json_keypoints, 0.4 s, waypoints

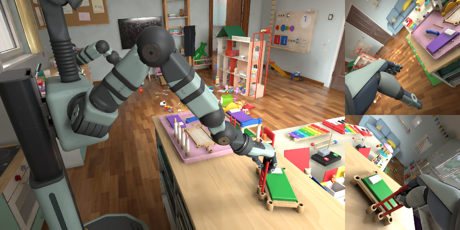R 511 -489 120, 26 -9 -96, 84 -47 27, 0, tips 13 35 104, 17 43 105, 4 41 104, -10 41 102. L 396 347 204, -1 0 -100, -100 0 1, 81, tips 13 10 103, 18 -89 104, 3 -89 105, -11 -90 102. Base. Camera 10 -847 572, 42 81 -42, 87 -49 -6
{"right": {"points": [479.9, -477.5, 234.8, 502.8, -484.1, 116.8, 519.6, -493.4, 122.2], "thumb": [12.7, 34.8, 103.6], "index": [17.3, 43.1, 104.8], "middle": [3.6, 40.9, 104.2], "ring": [-10.0, 41.5, 102.4]}, "left": {"points": [397.0, 347.3, 323.9, 345.7, 347.5, 204.4, 446.3, 347.4, 203.5], "thumb": [12.6, 10.3, 103.3], "index": [17.7, -89.0, 104.3], "middle": [3.4, -89.5, 105.3], "ring": [-10.6, -90.1, 102.1]}, "base": [0.0, 0.0, 0.000]}

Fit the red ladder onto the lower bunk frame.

{"right": {"points": [479.3, -476.0, 226.9, 503.7, -484.1, 109.2, 520.2, -493.7, 115.0], "thumb": [10.9, 42.5, 100.7], "index": [16.9, 37.6, 102.4], "middle": [3.7, 39.9, 103.7], "ring": [-10.2, 39.7, 101.4]}, "left": {"points": [397.2, 347.6, 323.8, 345.9, 347.6, 204.2, 446.5, 347.5, 203.4]}, "base": [0.1, 0.1, 0.000]}
